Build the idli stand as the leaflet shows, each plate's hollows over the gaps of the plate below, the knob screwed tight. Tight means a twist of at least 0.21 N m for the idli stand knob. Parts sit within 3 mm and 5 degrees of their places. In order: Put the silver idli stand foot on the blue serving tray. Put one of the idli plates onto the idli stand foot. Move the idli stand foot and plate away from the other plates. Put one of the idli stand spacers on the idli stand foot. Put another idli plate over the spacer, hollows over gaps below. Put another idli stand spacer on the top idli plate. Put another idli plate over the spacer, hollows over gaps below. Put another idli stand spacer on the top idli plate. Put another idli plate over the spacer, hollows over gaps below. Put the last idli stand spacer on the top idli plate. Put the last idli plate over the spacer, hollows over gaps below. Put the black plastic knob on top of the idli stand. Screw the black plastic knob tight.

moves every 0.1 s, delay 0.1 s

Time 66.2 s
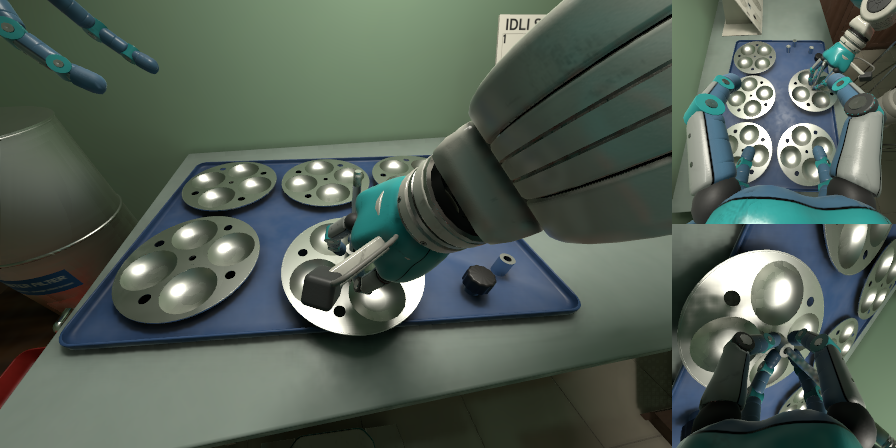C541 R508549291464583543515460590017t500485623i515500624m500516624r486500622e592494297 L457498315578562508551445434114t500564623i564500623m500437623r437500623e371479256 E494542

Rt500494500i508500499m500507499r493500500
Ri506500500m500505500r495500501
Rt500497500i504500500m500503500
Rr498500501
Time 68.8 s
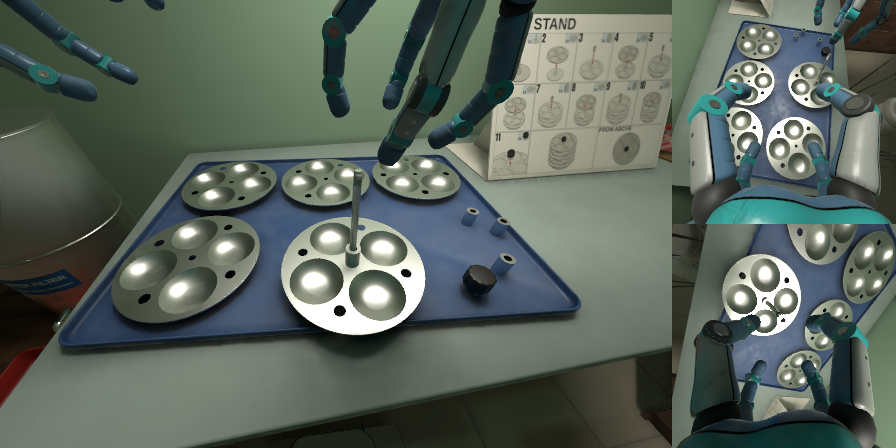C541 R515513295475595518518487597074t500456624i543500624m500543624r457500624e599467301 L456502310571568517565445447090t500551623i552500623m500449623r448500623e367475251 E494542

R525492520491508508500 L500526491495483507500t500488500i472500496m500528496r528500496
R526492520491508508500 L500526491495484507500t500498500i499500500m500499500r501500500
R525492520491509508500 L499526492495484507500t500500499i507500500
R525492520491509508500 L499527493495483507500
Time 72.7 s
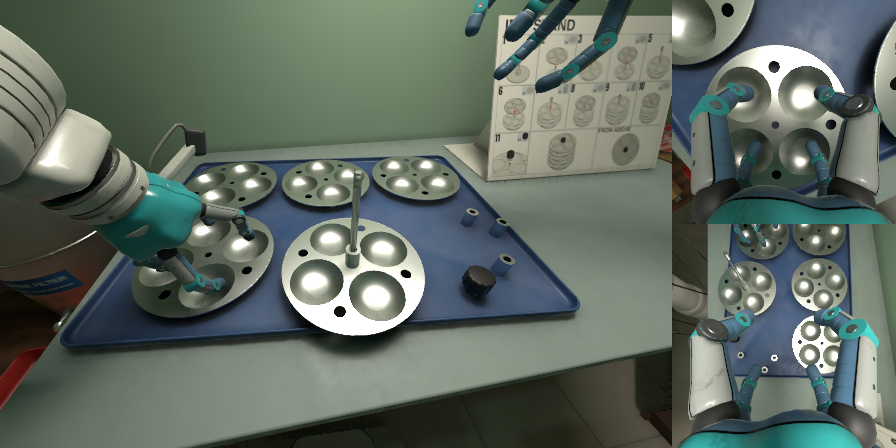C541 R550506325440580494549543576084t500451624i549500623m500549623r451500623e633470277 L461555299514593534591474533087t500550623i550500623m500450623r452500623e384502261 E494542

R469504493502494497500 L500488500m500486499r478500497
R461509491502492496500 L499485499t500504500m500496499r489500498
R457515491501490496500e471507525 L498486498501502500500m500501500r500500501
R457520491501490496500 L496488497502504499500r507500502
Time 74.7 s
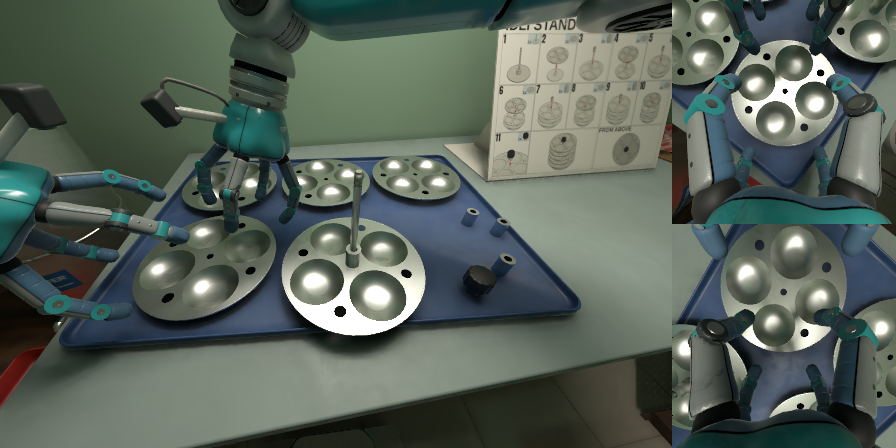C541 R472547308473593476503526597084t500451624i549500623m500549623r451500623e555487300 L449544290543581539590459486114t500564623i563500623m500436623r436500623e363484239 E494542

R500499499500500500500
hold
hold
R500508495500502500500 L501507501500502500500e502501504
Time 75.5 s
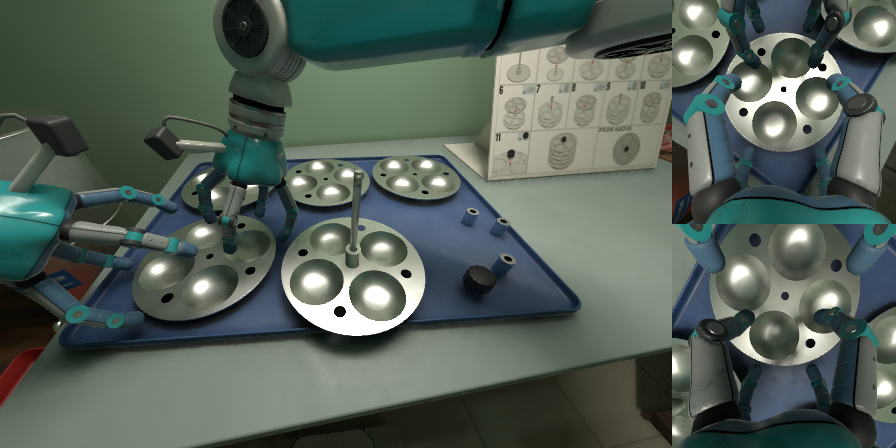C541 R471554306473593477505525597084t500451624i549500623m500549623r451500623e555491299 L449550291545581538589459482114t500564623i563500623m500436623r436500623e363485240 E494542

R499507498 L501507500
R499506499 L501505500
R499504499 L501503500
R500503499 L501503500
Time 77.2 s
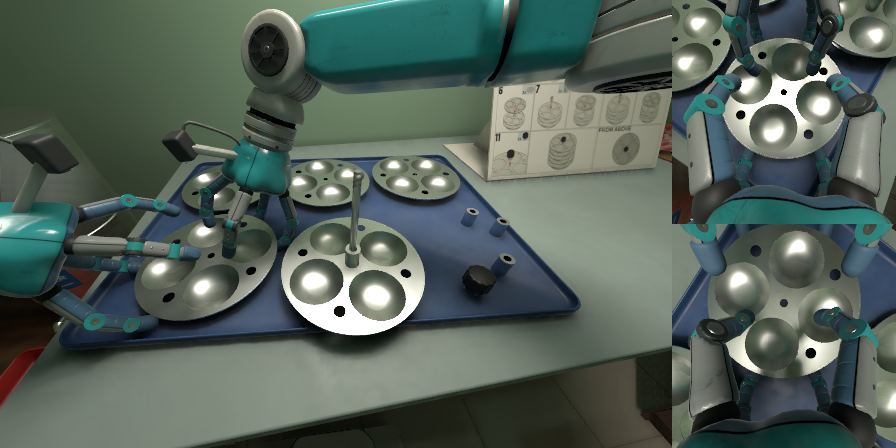C541 R470555305463587469502534594085t500451624i549500623m500550623r450500623e557496297 L450552291554572544584451478115t500564623i564500623m500436623r435500623e362489235 E494542

R497499496493500508500 L502499501507500491500r501500500e499515480
R496500496494500507500 L503499502506500493500
R496500496496500506500m500499500r501500500 L503500502505499495500
R496500496496500505500 L503499503504499495500m500501500e503514489
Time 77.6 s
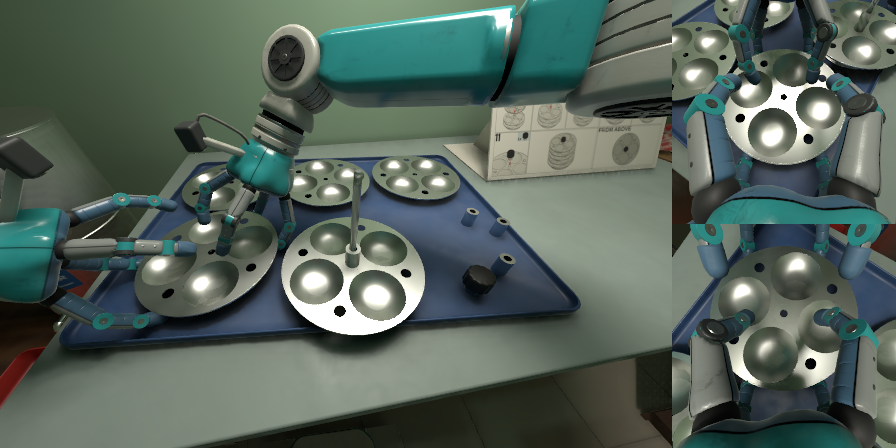C541 R468554304454580462498542591084t500451624i549500623m500549623r451500623e559500296 L451551292561562550579445473114t500564623i564500623m500436623r436500623e362493228 E494542

R497500496495500506500 L503499502504500494500
R497500496495500506500 L503499502505500494500r500500501
R497500497496500506500 L502499502505500494500e503513488
R497499497497500505500m500501500r499500500 L502498502504500495500
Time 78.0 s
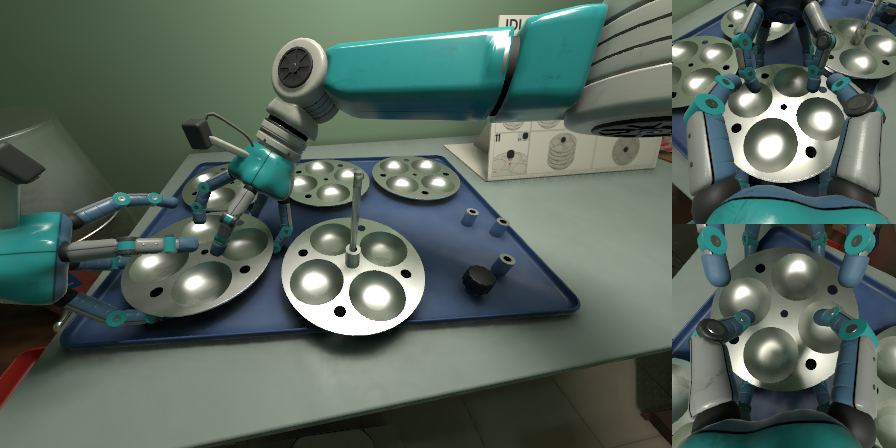C541 R467554303449574457495547588083t500451624i549500623m500548623r452500623e559502295 L452551293565554553575441470114t500564623i564500623m500437623r437500623e362498224 E494542

R497499497498500503500 L502498502
R499497498499500501500r498500501 L501496501e502505496
R501494499500500499500 L499493499500500501500m500499500e500501496
R502490500502500497500m500500501 L498490497498500503500e498496499
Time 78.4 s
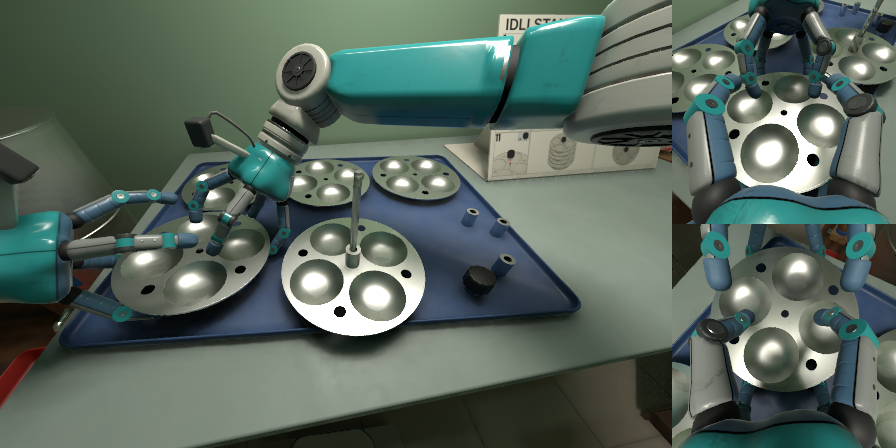C541 R467553302446572456494549587085t500451624i549500623m500550623r451500623e559504294 L452550293567551555573439468114t500564623i564500623m500437623r436500624e363501221 E494542

R502486501504500496500 L498487497496500505500r500500499
R502481502505500494500 L499481498495500506500
R502477501506500494500r501500499 L499477499495500507500
R501476499504500496500m500499500e501480509 L499477498
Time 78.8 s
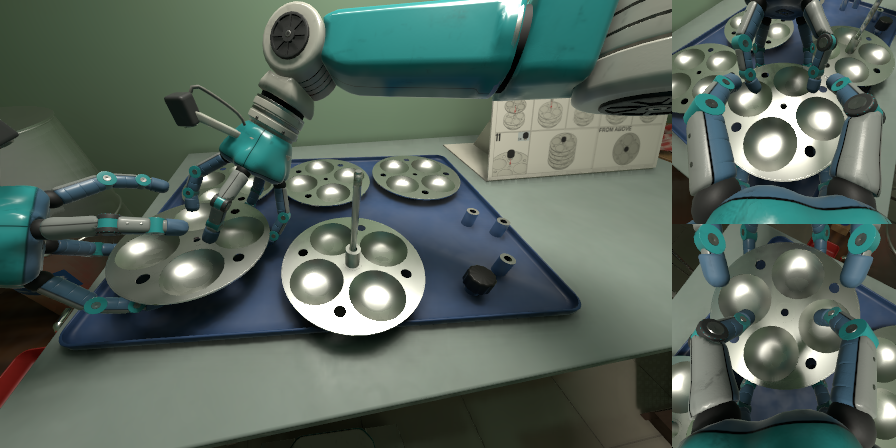C541 R468547303452578460497544590085t500451624i549500623m500550624r450500624e560499296 L451543293562559551577443472115t500564623i564500623m500436623r436500623e362497223 E494542

R500479499 L500479498
R500483499 L500484499499500500500
R500487499 L500488499
L500493500
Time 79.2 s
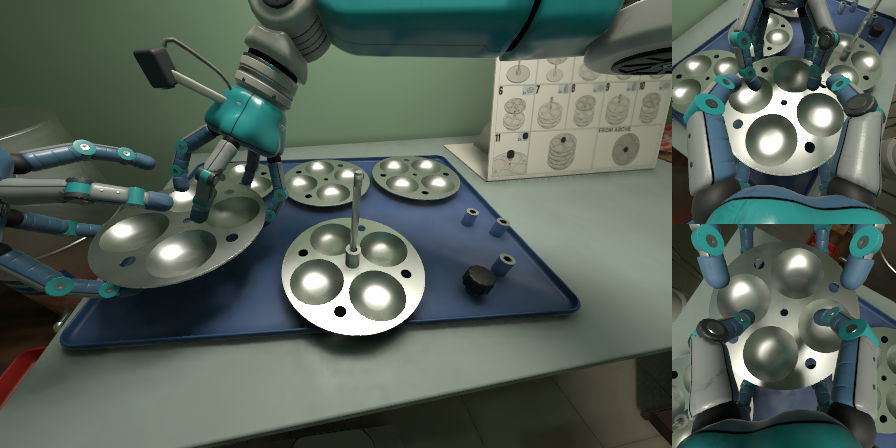C541 R468540303454580462498542591085t500451624i549500623m500550624r451500623e561493299 L451536293561562550578444473115t500564623i564500623m500436623r436500623e360491225 E494542

R500497499
Rm500499499
Lm500501500r501500501
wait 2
R501487498500503500500 L499487500500503500500
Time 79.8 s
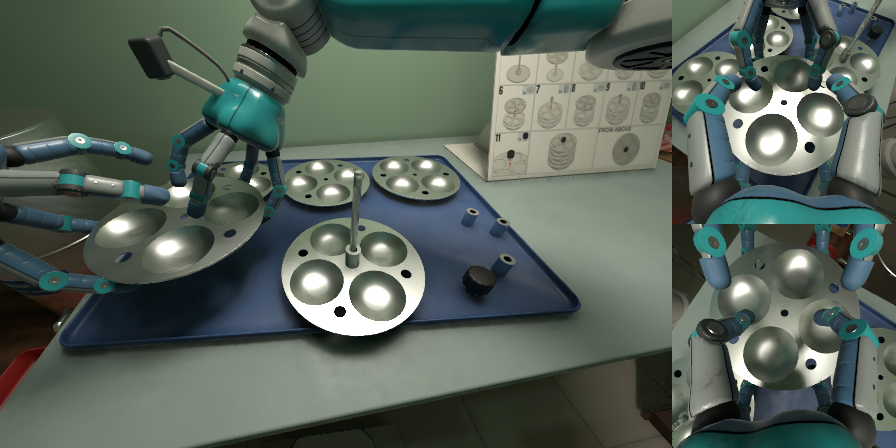C541 R468539303454580462498542591084t500451624i549500623m500549623r451500623e561492300 L451535293561562550578444473114t500564623i564500623m500436623r435500623e360490226 E494542

R502475497500506500500 L498475501500506500500r502500500
R503463496500510500500 L499465502500510500500
R505457494500512500500 L501459503500513500500
R515458492500515499500m500499500 L509459504500515500500
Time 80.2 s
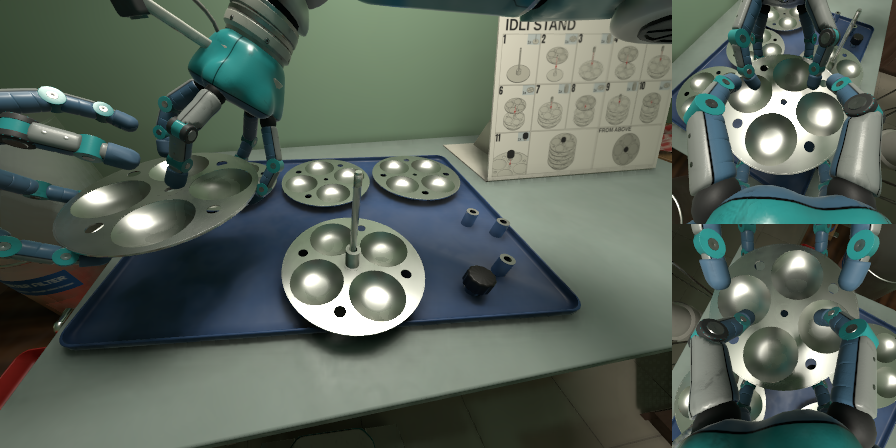C541 R469527302450580467509542590084t500451624i549500623m500549623r451500623e565488301 L451524293566562543575444465114t500564623i564500623m500436623r437500623e358479229 E494542

R527464491500516499500m500499501 L521465503500516500500
R539478490500516500500 L534477501500516499500
R546491490500515500500e553493496 L542490500500515499500
R548498489500513500500 L545498500500514500500
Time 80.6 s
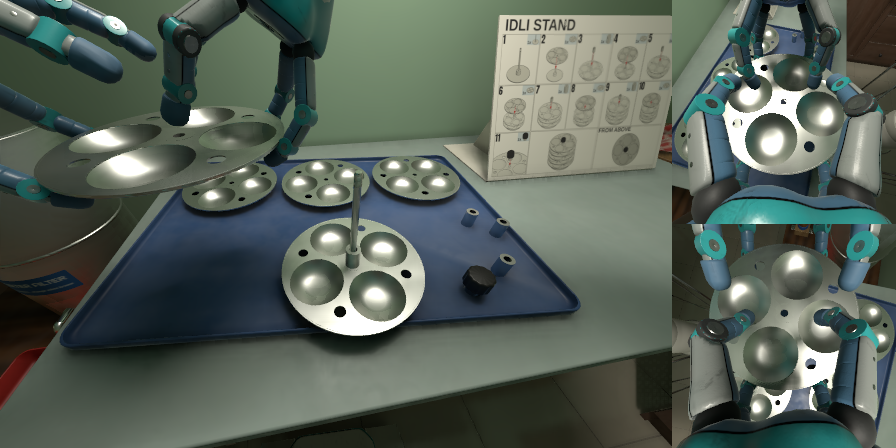C541 R482515299444581480530542586084t500451624i549500623m500549623r451500623e580481303 L462511294575561527564444448114t500564623i564500623m500436623r437500623e361472239 E494542

R548499489500512500500 L545500500501513500500e526519543
R548500489499513499500 L545500500500513500500e530515542
R546501490499512499500 L544500500500512500500e532513539
R540501492500509500500 L539500499500509500500e529510532
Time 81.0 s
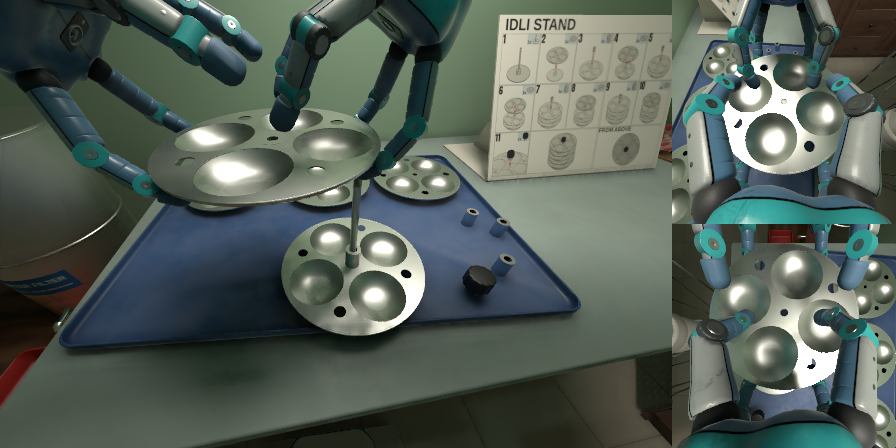C541 R503515295442581491547542578084t500451624i549500623m500549623r451500623e603479298 L482512295579561511552443436114t500564623i564500623m500436623r437500623e372480258 E494542

R533500494500506500500 L533500498500506500500r500500501
R526500495 L526500498r499500500
R520502497 L520502498
R511506498r500500501 L511506499
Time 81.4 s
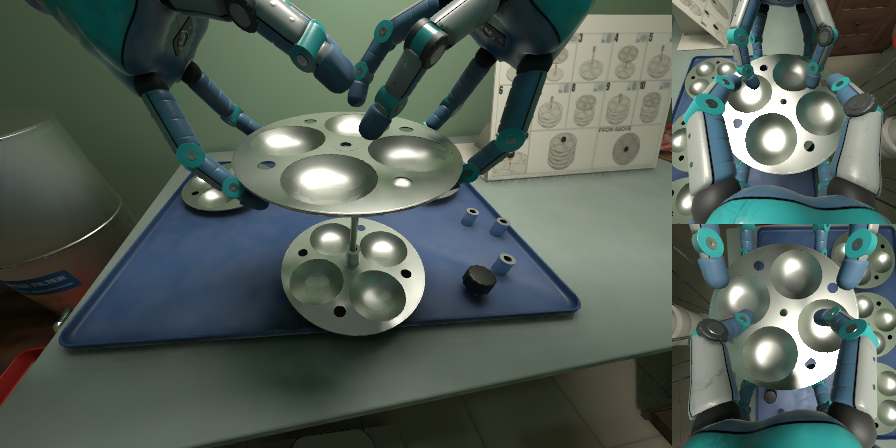C541 R516516293441581496552542574084t500451624i549500623m500549623r451500623e619478289 L495513294579561505547443433114t500564623i564500623m500436623r436500623e384484269 E494542

R505508499 L505508499r501500500
R501508499 L501508499
R500507499r501500500 L500506499
R500504499 L500503499
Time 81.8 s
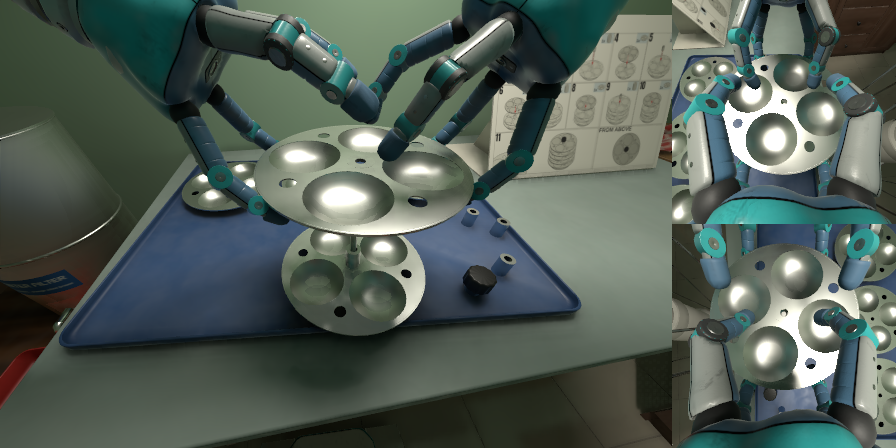C541 R518519293441581495552542574084t500451624i549500623m500549623r450500624e622479287 L497516294579561505547443433114t500564623i564500623m500436623r436500623e386487271 E494542

Rm500500499 L500501499
hold
hold
hold
Rr501500499
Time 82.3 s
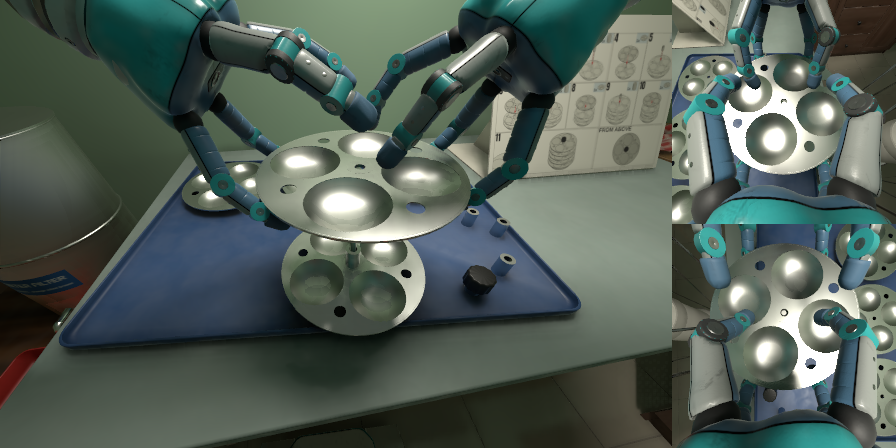C541 R518520293441581495552542574084t500451624i549500623m500549623r450500623e622480286 L497517294579561505547443433114t500564623i564500623m500436623r436500623e386487270 E494542

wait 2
R500499499m500500501 L500499499
R499501499 L499500499
R499502499 L499502499
R500503499r500500501 L500503499
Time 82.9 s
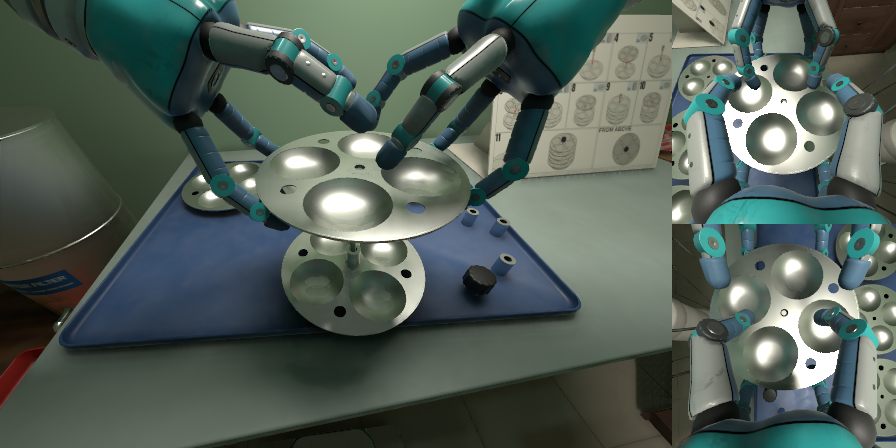C541 R518521293441581495552542574085t500451624i549500623m500550623r451500623e622480287 L497517294579561505548443433114t500564623i564500623m500436623r436500623e386488270 E494542

R500503499 L500503499
R500502499 L500502499
R500501499 L500501499
hold
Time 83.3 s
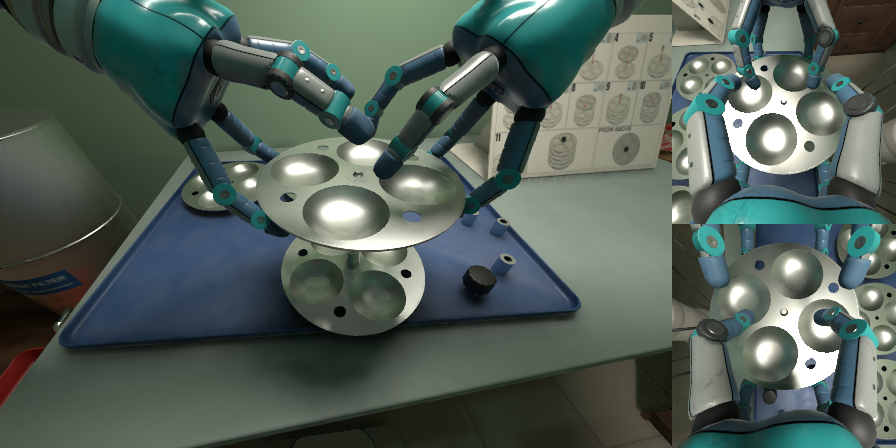C541 R518522293441581495552542574085t500451624i549500623m500550623r450500623e621481286 L497519294579561505548443433114t500564623i564500623m500436623r436500623e386488270 E494542

Lm500499500
hold
hold
R500509499 L500509499m500501500
R500521499 L500521499m500501500
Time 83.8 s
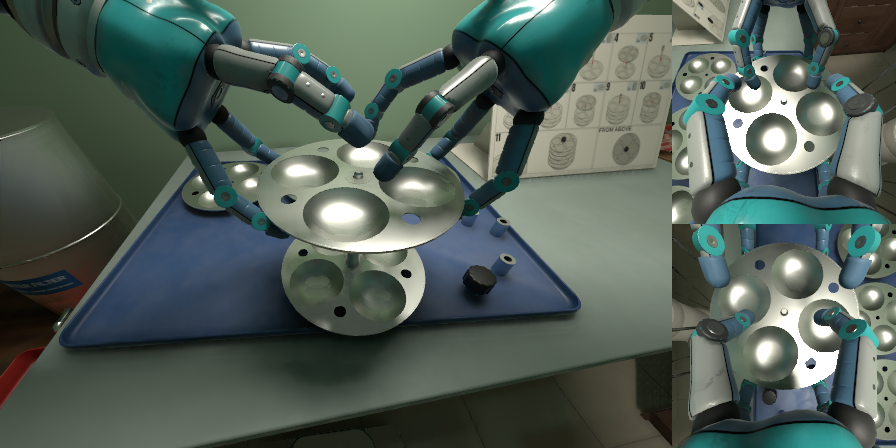C541 R518523293441581495552542574085t500451624i549500623m500550623r451500623e622482286 L497519294579561505548443433115t500564623i564500623m500435623r436500623e386489270 E494542

R500528500 L501528499
R501530500 L501529499501501499500
R501531499 L500530500
R500529499r501500499 L500528499500500500500
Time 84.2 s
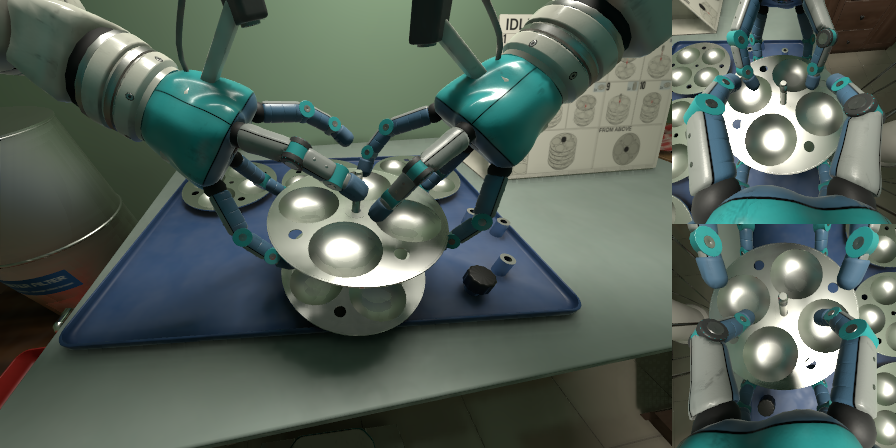C541 R518534293441581495552542574085t500451624i549500623m500550623r450500623e621488284 L497531294580560505547443432115t500564623i564500623m500436623r436500623e387495267 E494542

R500523500 L500522499
R501516499 L500515499
R501509499 L500510499
R501506499 L500506500
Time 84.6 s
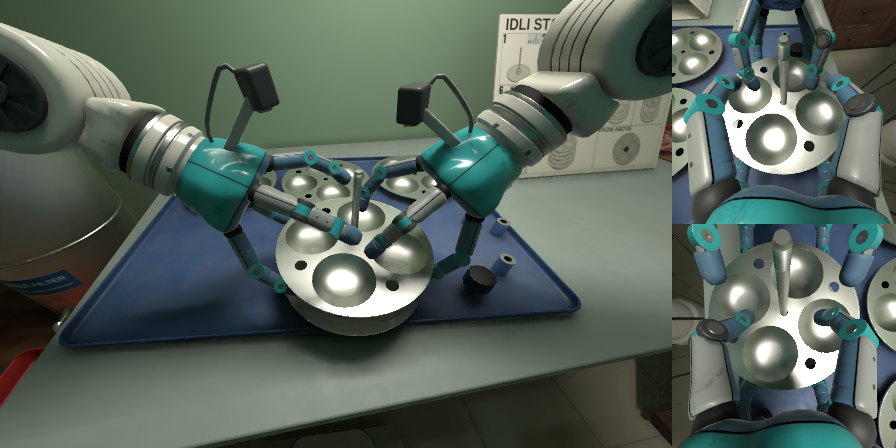C541 R518545293441581495552542574085t500451624i549500623m500550623r451500623e621495282 L497541294580560505547443432115t500564623i564500623m500436623r436500623e388501265 E494542

R504503500 L497502499
R507500500r500500501 L493500498
R510498500 L490499499
R511498500 L489498499
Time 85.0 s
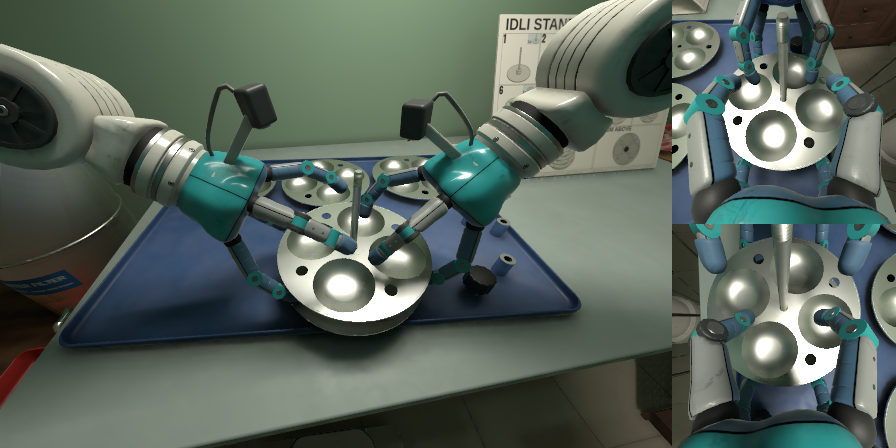C541 R520547293441581496552542574084t500451624i549500623m500549623r451500623e622495281 L496543294580560505547443432114t500564623i564500623m500436623r436500623e387502264 E494542

R511498500e508492497 L490498499e491493496
R510497500 L489497499
R512494500 L488495499
R512492500 L488493498
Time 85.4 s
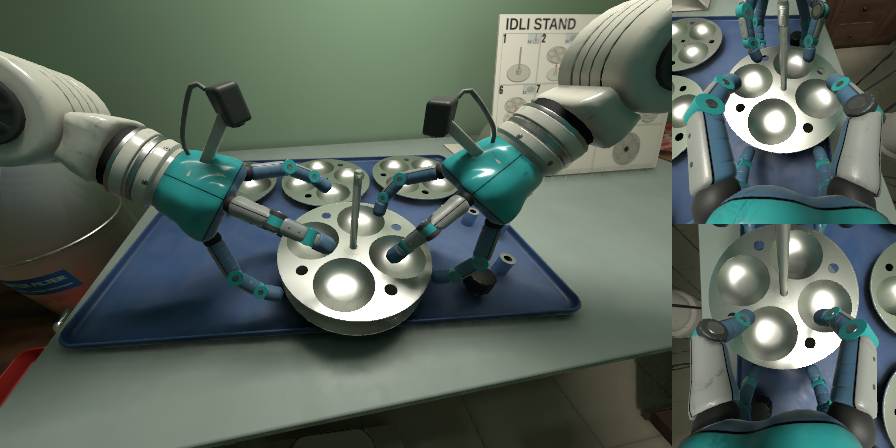C541 R524546293441581496552542574084t500451624i549500623m500549624r451500623e626492279 L491543294580560505547444432114t500564623i564500623m500436623r436500623e383499262 E494542

L493494498
R502498499
hold
hold
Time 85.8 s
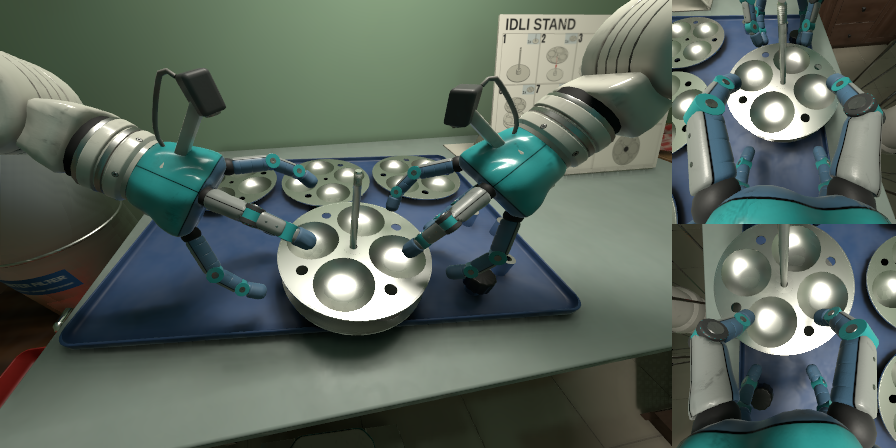C541 R528545293441581495552542574084t500451624i549500623m500549624r451500623e628489277 L488541293580560505547443432114t500564623i564500623m500436623r436500623e381497261 E494542

R507493504504495497500t500503500i495500501m500496500r504500500 L495493499
R514488509508490494500t500511500i488500501m500489500r511500500 L489486500
R517487512510487493500i488500500m500489500r512500500 L486482502
R519489512511486493500t500511500i488500500m500488500r512500500 L485481504500499500500
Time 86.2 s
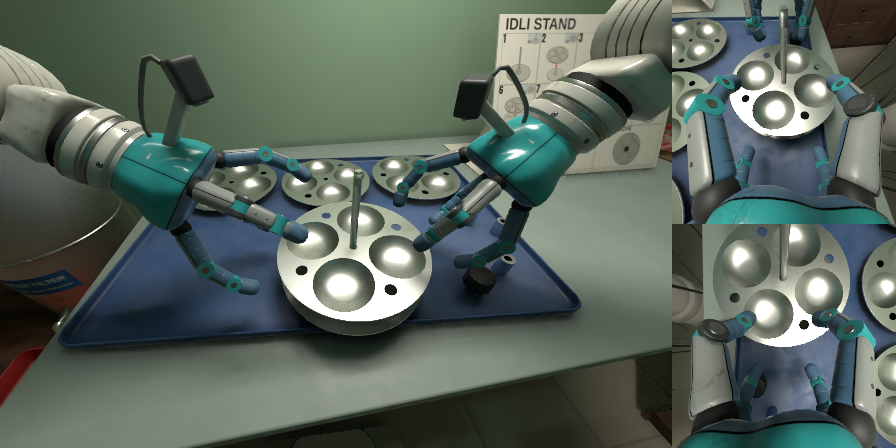C541 R531543296445583496548535580077t500455624i545500624m500545624r455500623e629486278 L485539293580560505547444432114t500564623i564500623m500436623r436500623e379495260 E494542

R520490513510486493500t500513500i487500500m500488500r512500500 L484477509
R520492513510486493500t500506499i495500499m500493499r506500499 L483473513
R520494513510486493500t500512496i484500495m500484495r516500495 L482469517500499501500
R520497513510486493500t500503500i496500500m500496500r504500500 L482465517
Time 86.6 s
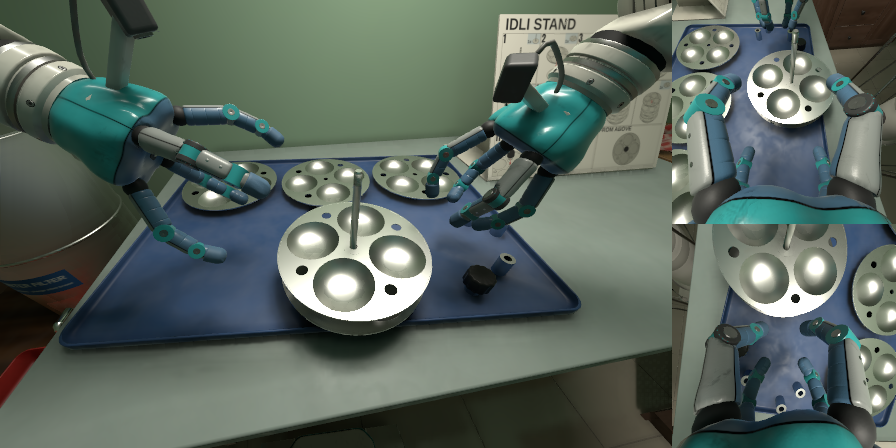C541 R539539302454589499532517593049t500470624i531500624m500532623r468500623e631479278 L478529297580560506548444433114t500564623i564500623m500436623r436500623e374489258 E494542

R520499513511487493500t500508498i488500497m500489497r511500497 L483461516
R520502513511487493500t500519491i474500486m500474487r526500487 L484461515500499500500
R520505512510486493500t500498501i503500501m500502501r497500501 L483463517
R519507512510486493500 L482467518500499501500
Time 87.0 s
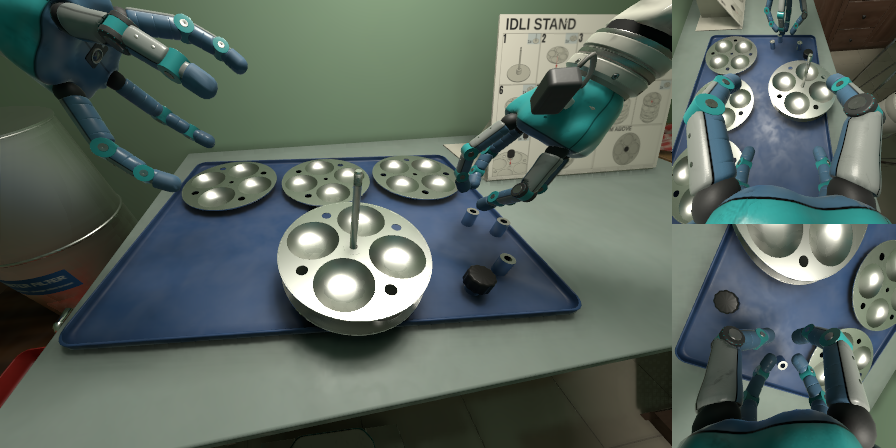C541 R548539308463593506513499599021t500482619i515500618m500517619r484500619e633475276 L471513305579561507549444433114t500564623i564500623m500436623r436500623e372480257 E494542

R518509511511487493500r484500507 L482475518
R518511510510487493500 L482485518
R515511509509488494500m500503501 L485493515
R511508508507491495500 L490497510
